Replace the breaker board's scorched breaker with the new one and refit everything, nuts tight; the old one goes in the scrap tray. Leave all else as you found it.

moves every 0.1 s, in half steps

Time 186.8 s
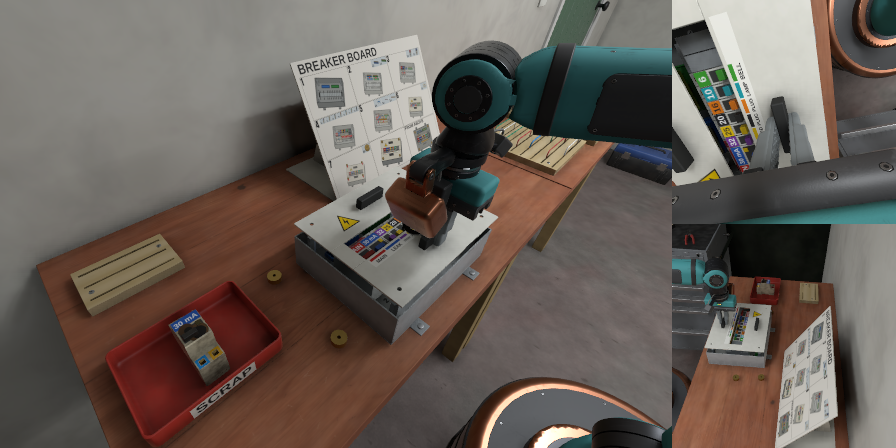C542 R542591343500600500569500428012

R500508500
R500512500
R500512500
R501512499
R503512500
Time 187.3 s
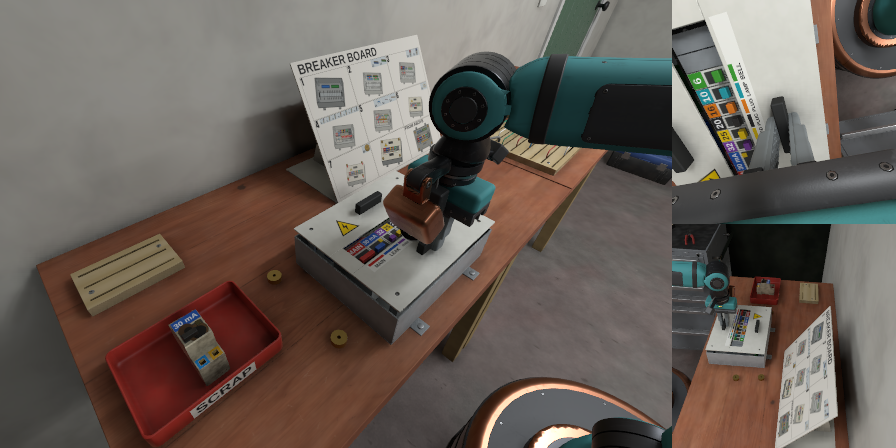C542 R542594343500600500569500428012

R503514500
R503514500
R501512499
R500508500
hold
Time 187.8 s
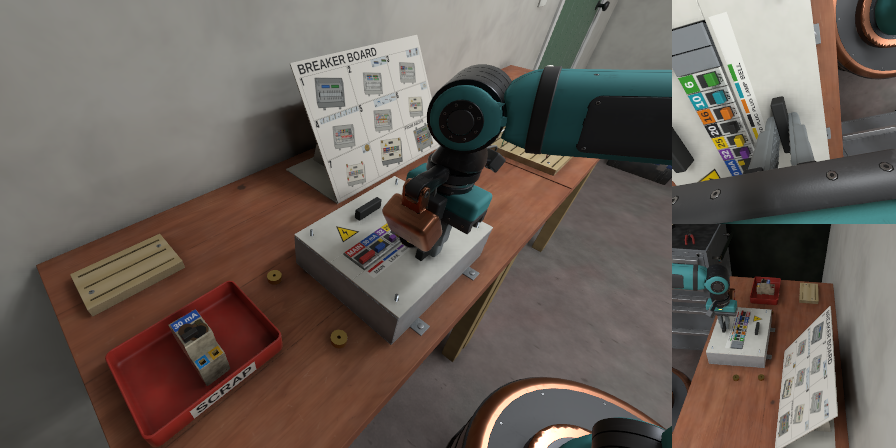C542 R542597343500600500569500428012

hold
R501498499
hold
hold
R501498499500500500520
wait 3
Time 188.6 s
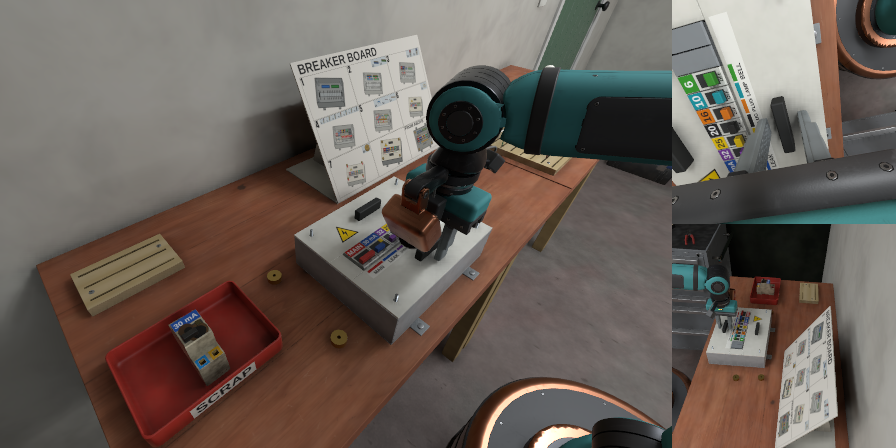C542 R542597343500600500569500428032

R503494500
R503488500
R501476499
R501464499
R501464499
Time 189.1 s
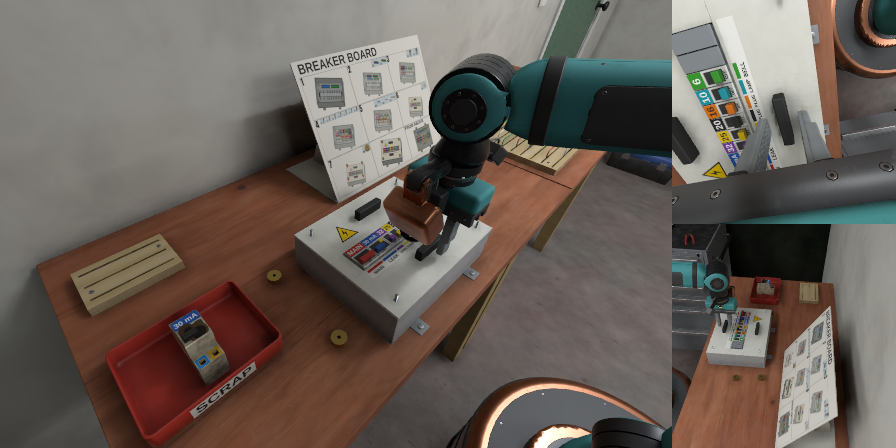C542 R542593343500600500569500428032

hold
hold
hold
hold
R510490515500536500510
R519484535500574500500
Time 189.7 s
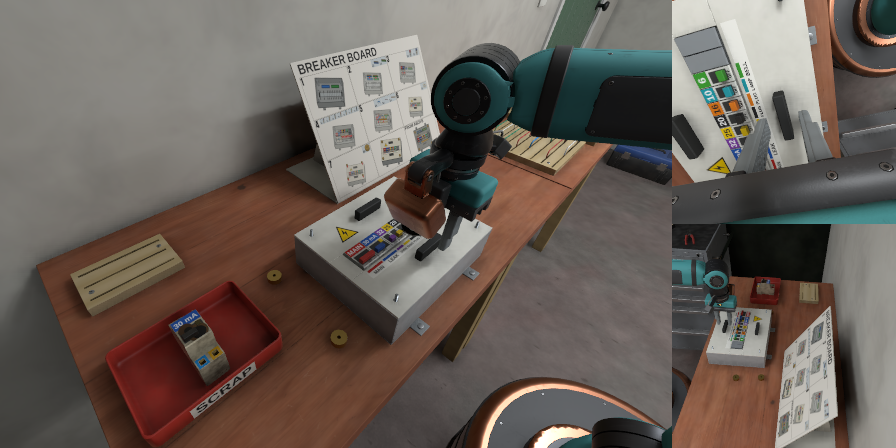C542 R542591343500600500566500425043

R534484570500602500500
R546488596500608500500
R556492618500610500500
R561494626500610500500
R563500631502610500500
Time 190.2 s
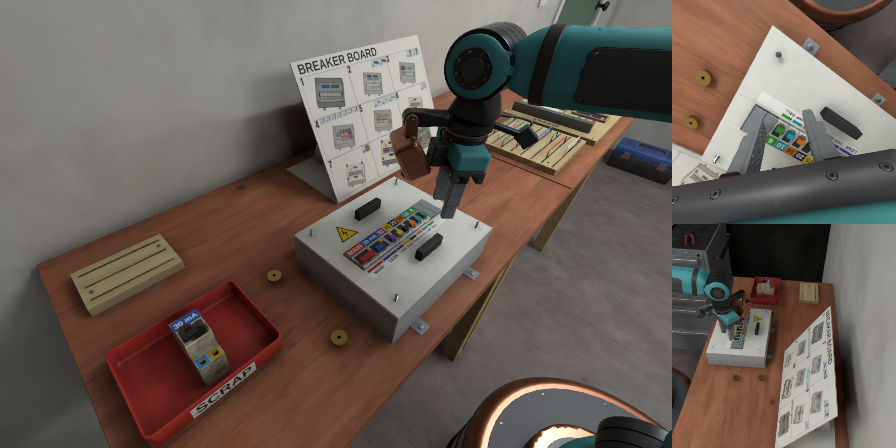C542 R552589364499600499493499400042

R563508630502610500500
R560524623501610498500
R556542611501608497500
R540564581502592499500
R524578548501572499500
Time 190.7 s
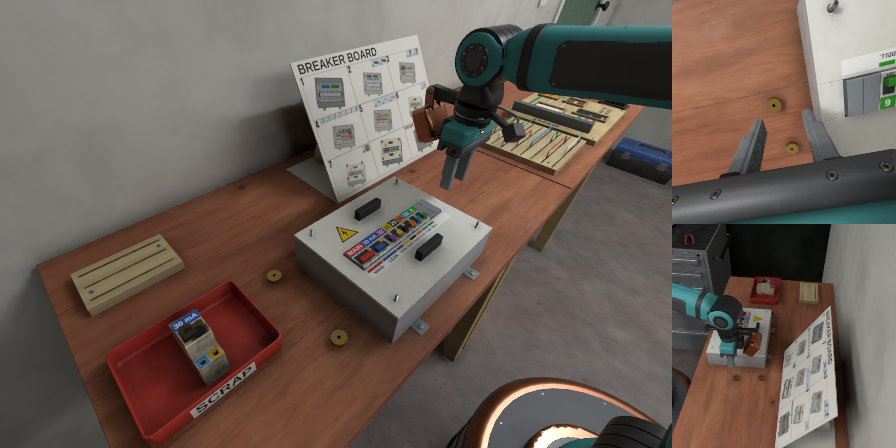C542 R563594387499600499428499431042

R510576519503542500500
R504562505503520499500
R503536499
hold
R501504498
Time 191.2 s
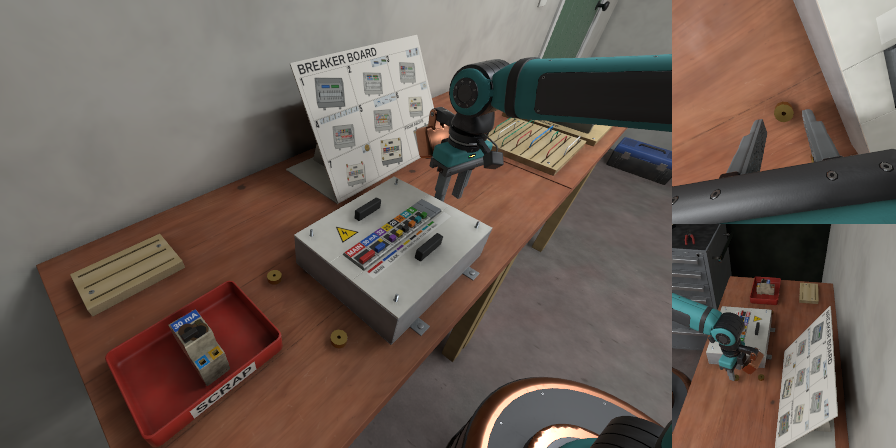C542 R565607392500600500412500452042

hold
hold
R502512497
R502526497
R502534497
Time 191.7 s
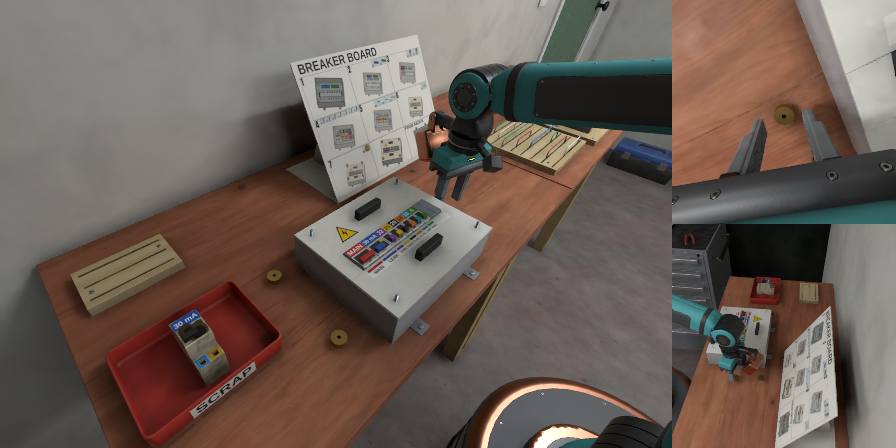C542 R565610392500600500413500451042

R499530497
R499524497
R501516498
R501506498500500500500
hold
